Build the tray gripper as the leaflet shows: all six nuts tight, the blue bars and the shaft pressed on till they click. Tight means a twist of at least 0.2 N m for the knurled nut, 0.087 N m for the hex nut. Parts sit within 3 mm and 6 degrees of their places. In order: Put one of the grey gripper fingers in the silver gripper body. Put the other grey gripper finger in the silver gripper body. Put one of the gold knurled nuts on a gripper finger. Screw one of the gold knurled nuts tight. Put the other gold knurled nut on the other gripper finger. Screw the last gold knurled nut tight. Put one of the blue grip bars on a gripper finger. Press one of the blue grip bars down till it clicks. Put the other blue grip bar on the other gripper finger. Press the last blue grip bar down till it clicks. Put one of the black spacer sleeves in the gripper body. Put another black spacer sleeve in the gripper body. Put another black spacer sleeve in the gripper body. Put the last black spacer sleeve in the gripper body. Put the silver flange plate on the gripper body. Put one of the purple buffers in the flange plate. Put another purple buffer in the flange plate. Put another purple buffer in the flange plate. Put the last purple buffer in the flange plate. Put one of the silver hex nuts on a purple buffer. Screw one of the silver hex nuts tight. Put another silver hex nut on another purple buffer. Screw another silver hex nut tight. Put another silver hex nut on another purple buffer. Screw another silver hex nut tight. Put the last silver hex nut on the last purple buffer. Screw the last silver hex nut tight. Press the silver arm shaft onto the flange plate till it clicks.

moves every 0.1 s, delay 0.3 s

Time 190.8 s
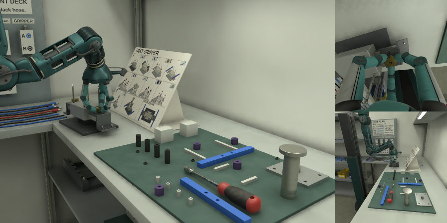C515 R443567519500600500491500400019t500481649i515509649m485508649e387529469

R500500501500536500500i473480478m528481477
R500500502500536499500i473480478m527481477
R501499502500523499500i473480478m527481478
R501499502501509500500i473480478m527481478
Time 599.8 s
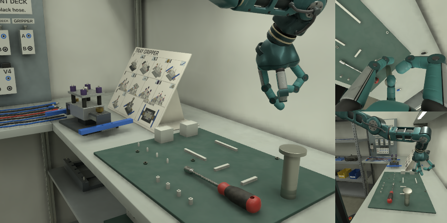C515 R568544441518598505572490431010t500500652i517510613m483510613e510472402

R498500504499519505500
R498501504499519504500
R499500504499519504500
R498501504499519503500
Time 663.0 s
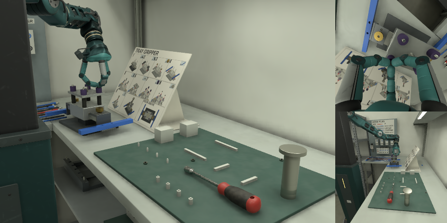C515 R440551534500600499438500578007t500488636i509505637m489506637e412480486

R500500500501441499500
R501499500501441499500m501500500
R501500499501441500500
R501500499501442500500
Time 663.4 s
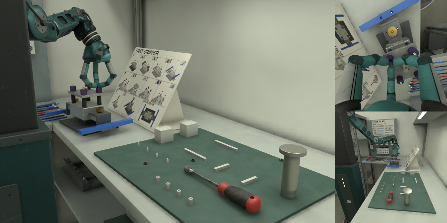C515 R439551534499600500401499512013t500485636i512507637m486508637e407497474

R501500500501443500500
R501500501501460499500
hold
hold
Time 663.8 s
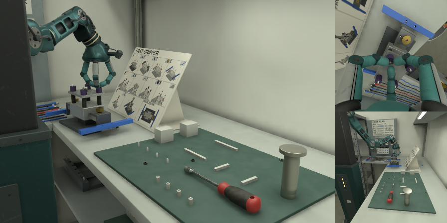C515 R439551534499600499425499434014t500485636i513508637m487508637e407506462

R499500499500500501500
hold
R500500500500500500500
R500500500
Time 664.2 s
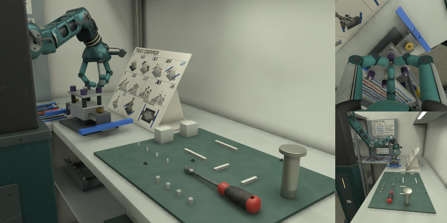C515 R440551534500600500444500417014t500485636i513508637m487508637e408508459

Rt500501501i498499500m502499500
Rt500505501i495497500m505497500
hold
Rt500505500i495497500m505497500
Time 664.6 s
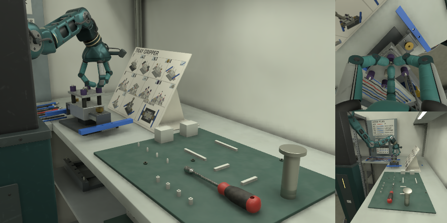C515 R440551534500600500444500417014t500485636i513508637m487508637e408508458

Rt500499499i499499499m505497499
Rt500502498i497498498m502499498
R500501499500502500500t500504496i495497495m505497495
R500502499499519500500i495497496m504498496
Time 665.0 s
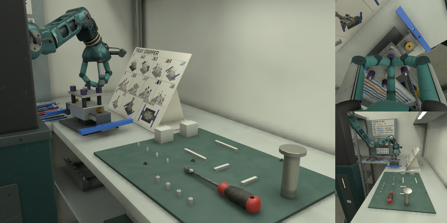C515 R440551534500600500444500417005t500489638i509505638m491505637e408508458

R500502499499541500500t500504498i496497497
R500501499500554500500
R500501499500558500500
R500501499499559500500
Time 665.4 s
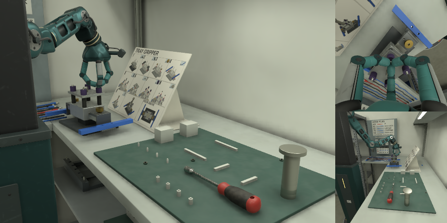C515 R439551534500600500430500428005t500488636i509505637m492505637e407507459

R500501499499559500500
R500501499499559500500
R500501499499559500500
R500501499499554500500
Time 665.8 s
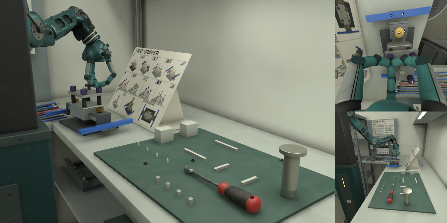C515 R439551534499600500400499502005t500488636i509505637m491505637e406501469

R500501499499547500500
R500501499500540500500
R500501498500525500500
hold
